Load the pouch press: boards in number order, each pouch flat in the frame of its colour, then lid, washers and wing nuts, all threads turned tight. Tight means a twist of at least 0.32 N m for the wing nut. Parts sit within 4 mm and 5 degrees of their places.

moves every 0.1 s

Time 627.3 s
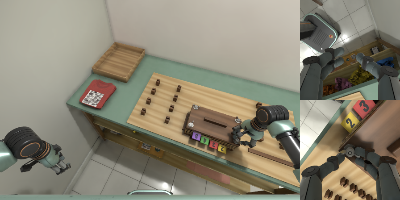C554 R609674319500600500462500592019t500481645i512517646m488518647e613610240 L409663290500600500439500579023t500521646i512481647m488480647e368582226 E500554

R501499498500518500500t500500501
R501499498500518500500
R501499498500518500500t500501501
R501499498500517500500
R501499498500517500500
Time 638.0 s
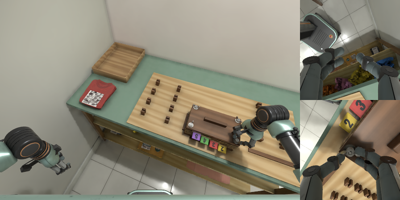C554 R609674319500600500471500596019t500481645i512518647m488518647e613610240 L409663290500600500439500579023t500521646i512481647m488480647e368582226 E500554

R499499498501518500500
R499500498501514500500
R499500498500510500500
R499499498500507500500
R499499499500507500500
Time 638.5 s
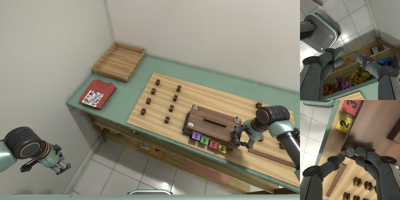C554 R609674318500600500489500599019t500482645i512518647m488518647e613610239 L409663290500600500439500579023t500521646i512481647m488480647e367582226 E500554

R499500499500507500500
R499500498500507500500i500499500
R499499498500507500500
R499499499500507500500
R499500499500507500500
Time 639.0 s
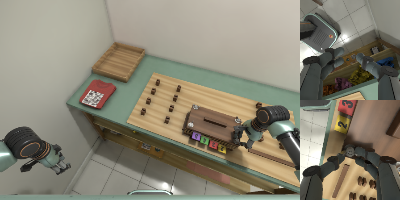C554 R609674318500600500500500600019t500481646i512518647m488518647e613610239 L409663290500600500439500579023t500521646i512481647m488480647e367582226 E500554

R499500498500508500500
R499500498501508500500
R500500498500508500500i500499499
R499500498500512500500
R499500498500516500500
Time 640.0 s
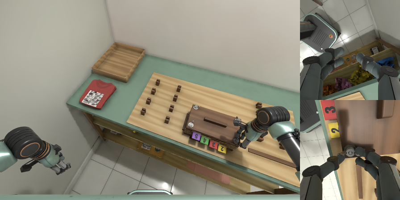C554 R609674317500600500544500590019t500481645i512518647m488518647e613609238 L409663290500600500439500579023t500521646i512481647m488480647e367582226 E500554

R500500499500511500500
R500499499500498500500
Ri500498499
hold
Ri500497499
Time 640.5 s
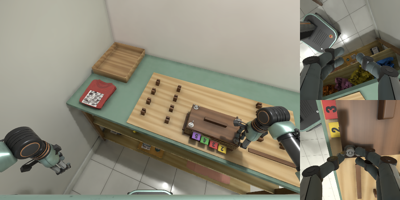C554 R609674317500600500541500591020t500481645i512518647m488518647e613609238 L409663290500600500439500579023t500521646i512481647m488480647e368582226 E500554

hold
R500499499500504500500
R499499499500507500500
R499499498500508500500t500501500
hold
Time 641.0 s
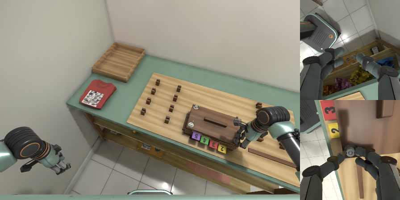C554 R609674317500600500544500590019t500481645i512518647m488518647e613609238 L409663290500600500439500579023t500521646i512481647m488480647e367582226 E500554

hold
R500499499500499500500t500498500i500498499m500501499
R500499500500493500500
R500499500500490500500m500501500
R500497500500490500500t500498500
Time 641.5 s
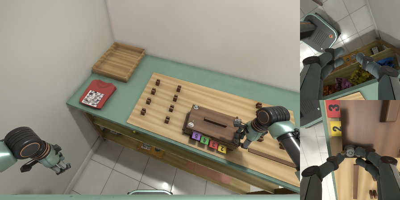C554 R609674317500600499532501595021t500480645i512518646m488519646e613609238 L409663290500600500439500579023t500521646i512481647m488480647e368582226 E500554

R500489499500494500500t500498501i500499500
R498480501501497500500t500499500
R491477510501490500500t500507498i500496499m500495499
R483480520500481500500t500513495i500492497m500491497
R473485532500472500500t500516494i500489496m500488496
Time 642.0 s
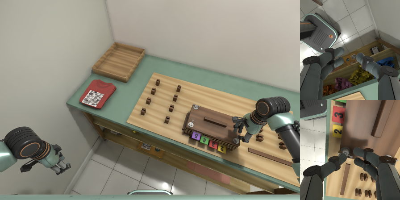C554 R604665324500600500510500600008t500488643i512513645m488513645e612610243 L409663290500600500439500579023t500521646i512481647m488480647e367582226 E500554

R468488539500466500500t500496502i500503501m500502501
R464491543500463500500t500491504m500506502
R464493542500462499500
R463497542501461499500
R464500542501461500500
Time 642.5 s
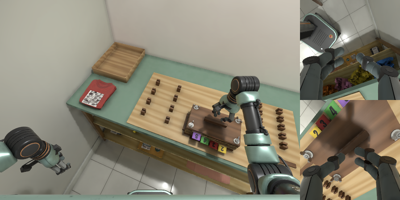C554 R586662346500600500445500584018t500482645i512517646m488517646e587621266 L409663290500600500439500579023t500521646i512481647m488480647e368582225 E500554

R465503541500462500500
R466506541500463500500
R468509539501464500500
R472510534501468500500
R479508524501476500500
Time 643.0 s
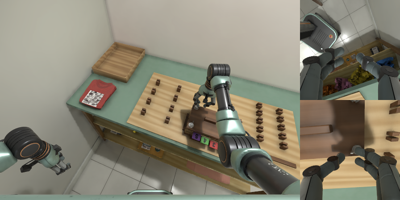C554 R569667366500600499407500536018t500482646i512517646m488517646e567615286 L409663290500600500439500579023t500521646i512481647m488480647e368582225 E500554

R486506517501483500500
R494503508501491500500
hold
hold
hold
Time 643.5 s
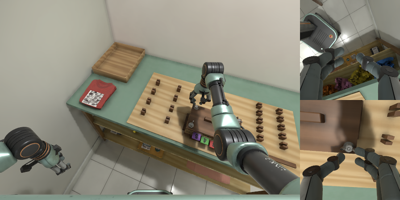C554 R566668369500600500403500525018t500482646i512517646m488517646e564612290 L409663290500600500439500579023t500521646i512481647m488480647e368582226 E500554

hold
hold
R502499499
hold
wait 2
R501502499
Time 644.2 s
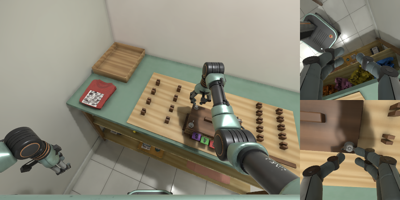C554 R567668369500600500403500526018t500482646i512517646m488517646e564612290 L409663290500600500439500579023t500521646i512481647m488480647e368582225 E500554

R501504499500499500500
R501505498500492500500
R501505498500486500500
R500507498500490500500
R500508499
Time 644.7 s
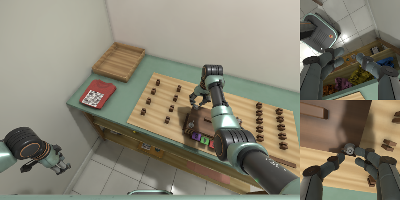C554 R567672369500600500401500512018t500482646i512517646m488517646e564612290 L409663290500600500439500579023t500521646i512481647m488480647e368582226 E500554

R501508499501499500500
R501507499500500500500
R501505499500506500500
R501502499500511500500
R502500498500514500500
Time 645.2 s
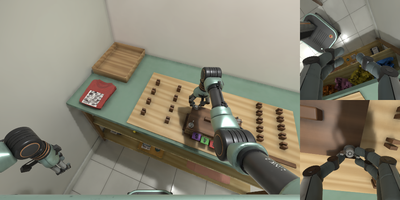C554 R567675369500600500402500522018t500482646i512517646m488517646e564612290 L409663290500600500439500579023t500521646i512481647m488480647e368582225 E500554

R502499499500516500500
R501499499500517500500
R501499498501516500500
R501499498501516500500
R502499498500517501500
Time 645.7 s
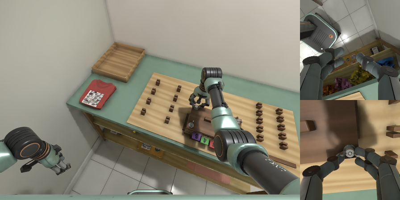C554 R567675369500600500413500548019t500481646i512517646m488517646e564612289 L409663290500600500439500579023t500521646i512481647m488480647e368582225 E500554

R502499498500517501500
R501499498500516500500i500500501
R501499498500513500500
R501499499500509500500
R501500499500507500500
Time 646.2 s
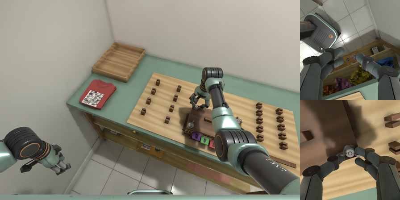C554 R568675369500600500425500566019t500481646i512518647m488517646e565612289 L409663290500600500439500579023t500521646i512481647m488480647e368582225 E500554

R501500499500506500500
R501499498500507500500
R501499498500507500500
R501500499500507500500i500500499
R501500499500507500500
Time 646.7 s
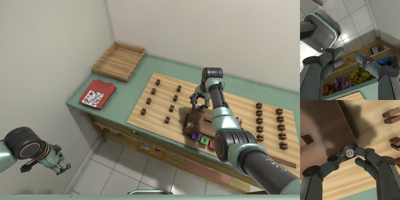C554 R568675369500600500431500573019t500481646i512517647m488517646e565612289 L409663290500600500439500579023t500521646i512481647m488480647e368582225 E500554

R501499498500507500500
R501499498500507500500
R501499499500507500500t500501500
R500499499500508500500
R501499499501511500500
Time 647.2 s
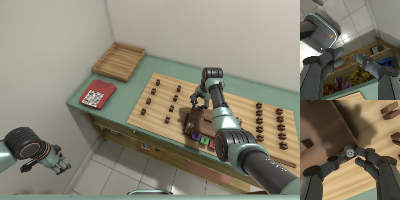C554 R568675369500600500439500580019t500481646i512518646m488517646e565612289 L409663290500600500439500579023t500521646i512481647m488480647e368582225 E500554

R501499498501515500500i500499500
R501499498500518500500
R501499498500518500500t500500499
R501499499500517500500
R501499498500517500500
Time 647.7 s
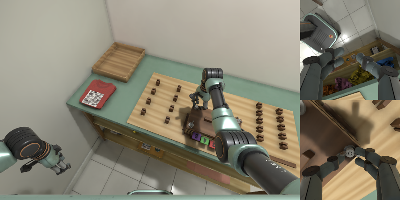C554 R568675368500600500464500593019t500481645i512518646m488517646e565613289 L409663290500600500439500579023t500521646i512481647m488480647e368582225 E500554

R501499498500518500500i500499500
R501499498500518500500
R501499498500518500500t500501500
R501499498500518500500
R501499498500517500500
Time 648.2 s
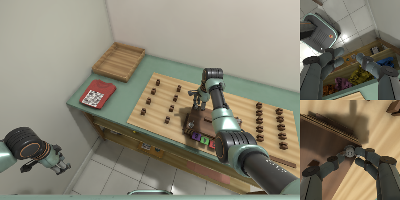C554 R568675368500600500493500600019t500481645i512518647m488517646e565613288 L409663290500600500439500579023t500521646i512481647m488480647e368582226 E500554

R501499498500517500500t500501500
R501499498500518500500
R501499498500518500500
R501499498500517500500
R500499498500517500500
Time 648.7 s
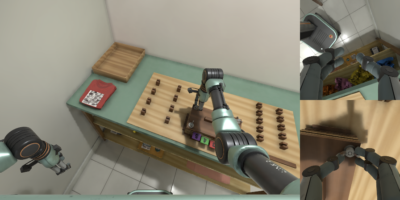C554 R568675367500600500521500598019t500481645i512518647m488517646e565613288 L409663290500600500439500579023t500521646i512481647m488480647e368582225 E500554

R501499498500513500500
R501499499501509500500t500502500
R501499499501508500500
R501499499500508500500
R501500499500507500500
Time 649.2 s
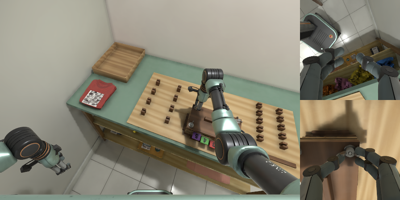C554 R568675367500600500535500594019t500481646i512518647m488517646e565614288 L409663290500600500439500579023t500521646i512481647m488480647e368582226 E500554

R501500499500507500500
R501500499500507500500
R501500499500508500500
R501500499500508500500i500498499
R501500499500507500500
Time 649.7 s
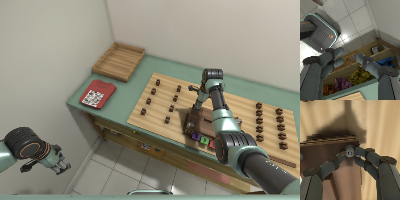C554 R568675367500600500544500590019t500481646i512518647m488517646e565614288 L409663290500600500439500579023t500521646i512481647m488480647e368582226 E500554

R501499499500507500500
R501499499500508500500
R501500499501512500500t500502499
R500500498501516500500
R500499498500518500500
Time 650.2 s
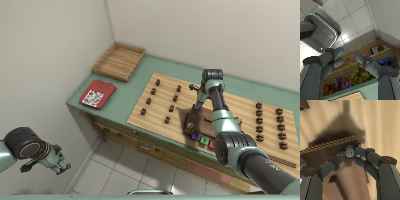C554 R568675367500600500559500581019t500482645i512518646m488517646e565614287 L409663290500600500439500579023t500521646i512481647m488480647e368582226 E500554

R500499498500518500500
R501499499500517500500i500498500
R501499499500517500500
R500499499500518500500i500498500
R500499498500518500500
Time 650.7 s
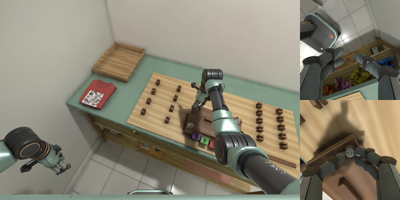C554 R568675367500600500577500563019t500481645i512518647m488517646e565614287 L409663290500600500439500579023t500521646i512481647m488480647e368582226 E500554

R501499499500498500500
hold
hold
hold
Ri500497499
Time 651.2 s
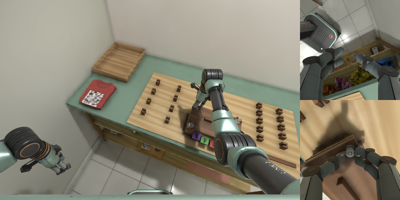C554 R568675367501600500573500568019t500481645i512518647m488517646e565614287 L409663290500600500439500579023t500521646i512481647m488480647e368582225 E500554

hold
R501499499500506500500
R501499499500508500500
R501499499500508500500
hold
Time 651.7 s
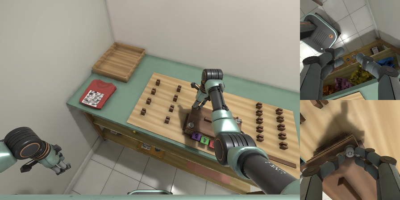C554 R568675367501600500575500566019t500481645i512518647m488517646e565614287 L409663290500600500439500579023t500521646i512481647m488480647e368582226 E500554

hold
R501499499500500500500t500500499i500499499m500502500
R501499499500494500500
R501499499500490500500t500499500i500500499
R501497499500489500500
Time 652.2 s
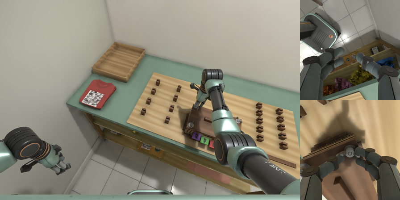C554 R568675367501600500566500576020t500481645i512518646m488519646e565614287 L409663290500600500439500579023t500521646i512481647m488480647e368582225 E500554

R501490499500493500500
R501480499501498500500t500495500i500505500m500505500
R501469499506500500500t500489500i500511500m500509500
R501463497510500500500t500491500i500510500
R501457496514500499500t500495500i500506500
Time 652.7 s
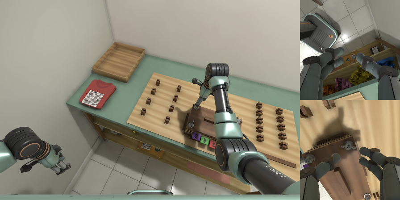C554 R568661367501599510562491578039t500471645i512527646m488526646e565617283 L409663290500600500439500579023t500521646i512481647m488480647e368582225 E500554

R501456496517499499500
R500456497518499498500
R500459498517499498500
R500465498514499499500
R501475498510499500500
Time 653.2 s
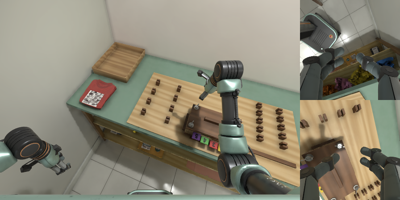C554 R568640367503592538560468573040t500471645i512528646m488528646e567622274 L409663290500600500439500579023t500521646i512481647m488480647e368582226 E500554

R501486499505500500500
hold
hold
hold
hold
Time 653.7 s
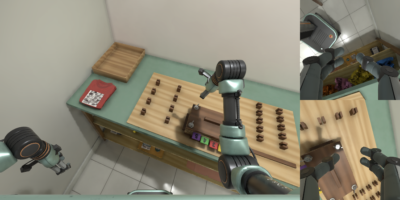C554 R568638367504591540560466572040t500471645i512528646m488528646e567622273 L409663290500600500439500579023t500521646i512481647m488480647e368582225 E500554

hold
hold
hold
hold
hold
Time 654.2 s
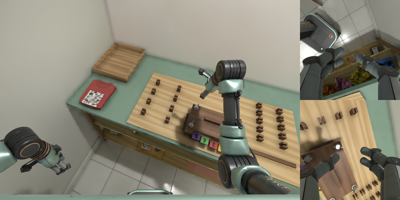C554 R568638367503591540560466572040t500471645i512528646m488528646e567622273 L409663290500600500439500579023t500521646i512481647m488480647e368582226 E500554

done
